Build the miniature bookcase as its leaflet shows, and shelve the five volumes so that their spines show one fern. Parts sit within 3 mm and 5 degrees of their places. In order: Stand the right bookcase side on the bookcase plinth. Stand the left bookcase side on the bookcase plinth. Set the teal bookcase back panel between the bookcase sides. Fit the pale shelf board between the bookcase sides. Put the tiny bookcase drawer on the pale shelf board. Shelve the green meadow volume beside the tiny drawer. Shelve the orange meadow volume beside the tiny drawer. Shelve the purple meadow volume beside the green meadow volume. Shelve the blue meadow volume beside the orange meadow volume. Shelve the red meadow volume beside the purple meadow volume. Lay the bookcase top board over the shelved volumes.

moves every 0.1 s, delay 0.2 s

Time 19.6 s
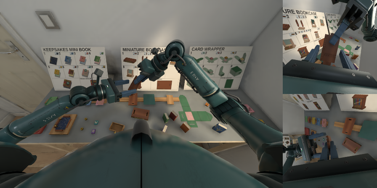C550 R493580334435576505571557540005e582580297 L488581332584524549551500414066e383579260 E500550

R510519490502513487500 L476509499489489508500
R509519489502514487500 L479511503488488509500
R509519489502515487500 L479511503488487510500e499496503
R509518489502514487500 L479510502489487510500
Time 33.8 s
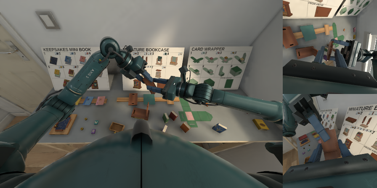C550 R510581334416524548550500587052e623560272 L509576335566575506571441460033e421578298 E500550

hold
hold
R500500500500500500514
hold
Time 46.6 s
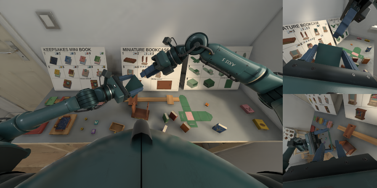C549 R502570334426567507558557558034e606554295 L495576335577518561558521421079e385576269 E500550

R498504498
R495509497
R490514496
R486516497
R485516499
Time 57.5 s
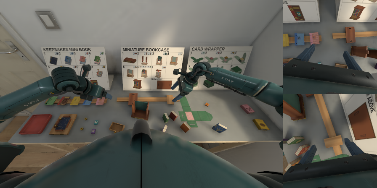C550 R551619347463593503510500600092e615557285 L448597330512589544596500473093e378563268 E500550

hold
hold
hold
hold
R499509500500499500500
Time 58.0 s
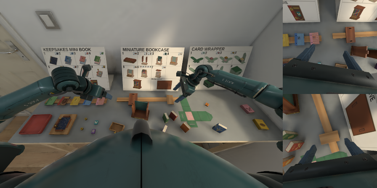C550 R554622348463593504509500600092e616558284 L448597330512589544596500473093e378563268 E500550

R498519499
R498527499499499500500
R499527500500499500500e495507502
R500521500
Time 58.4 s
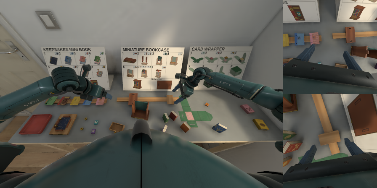C550 R554627348463593503508500600092e615559284 L448597330512589544596500473093e378563268 E500550

R500512500
hold
R500501500
hold
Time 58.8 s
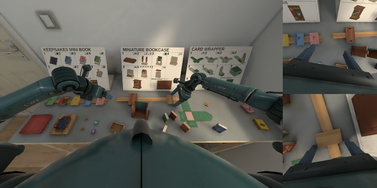C550 R554635348462593503507500600092e613562285 L448597330512589544596500473093e378564268 E500550

R500500500500500500484
hold
hold
hold
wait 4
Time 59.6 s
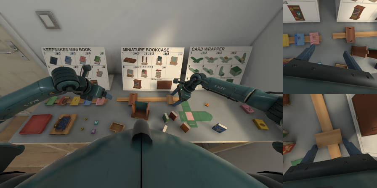C550 R554635348462593503507500600080e613562285 L448597330512589544596500473093e378564268 E500550

R500495500
R500488500500500500497
R500479500
R500471500
R500474500
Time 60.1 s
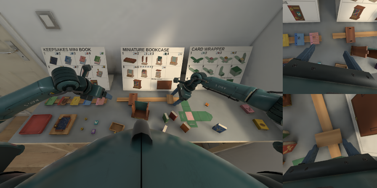C550 R554632348462593503507500600079e613561285 L448597330512589544596500473093e378564268 E500550

R500486500
hold
hold
R497497493498502498500
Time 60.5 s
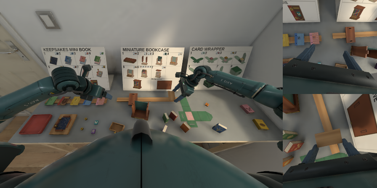C549 R554623348463593503507500600079e615558285 L448597330512589544596500473093e378564268 E500550

R493493483497504496500
R488487469495507494500
R483484458493509492500
R481482453492511491500
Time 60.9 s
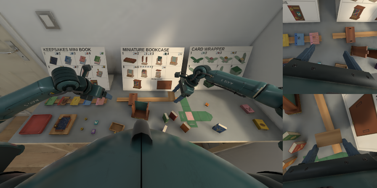C550 R552622345465594502510502600079e616557284 L448597330512589544596500473093e378563268 E500550

R480481452492512491500
R478482453493514491500
R477484456495515491500
R476488460497516492500
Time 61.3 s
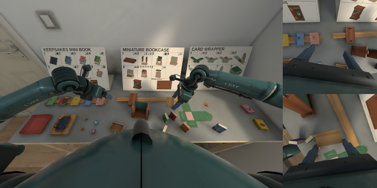C550 R545615326477597497525509596079e618553283 L448597330512589544596500473093e378564268 E500550

R475491465499517493500e486498517
R475493469500518493500
R476495473501518494500
R477497476502518494500
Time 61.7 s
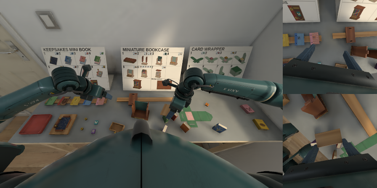C549 R536609309488599497548508588079e614552288 L448597330512589544596500473093e378563268 E500550

R477498478503518494500
R477499480504517494500
R478499481505517495500
R478500483505518495500
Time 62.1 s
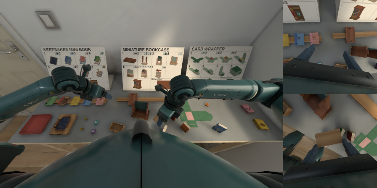C549 R526607299497600503569500573079e603554297 L448597330512589544596500473093e378563268 E500550

R478501484505518496500e458501520
R478503488506518497500e460493519
R479505492506518498500e462489516
R480508497506517500500e466492511
